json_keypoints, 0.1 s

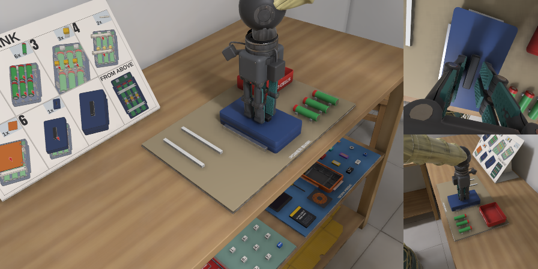R 682 195 64, 1 1 -100, 35 -94 0, 26. Camera 103 533 556, 73 -24 -64, -39 -92 -9
{"arm": {"points": [681.1, 194.7, 184.0, 674.3, 217.0, 64.1, 690.2, 173.9, 64.0]}}

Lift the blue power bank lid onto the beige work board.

{"arm": {"points": [681.2, 194.3, 181.8, 674.5, 216.7, 61.8, 690.3, 173.6, 61.7]}}
